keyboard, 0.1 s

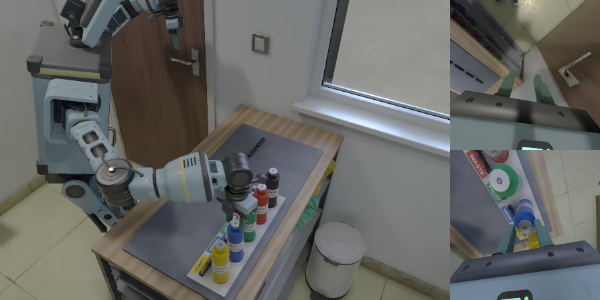R 33 842 682, 0 100 0, 74 0 -68, 39. L -213 666 1537, 8 100 1, -7 0 100, 39. Base. Camera 1025, 0 64 77, 100 0 0

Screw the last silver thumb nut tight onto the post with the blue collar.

R> r1 q12
